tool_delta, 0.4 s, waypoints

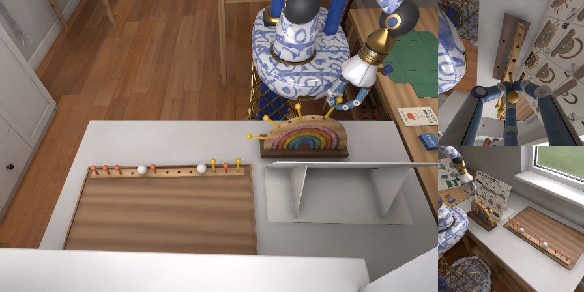R 304 598 578, -27 96 -4, -23 -11 -97, 3, tips 0 -8 146, 9 6 146, -8 5 146. Base. Camera 836, -4 81 59, 100 4 0

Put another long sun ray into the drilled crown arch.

R500499510500500500497t500506497i490496495m510496495 B500500500
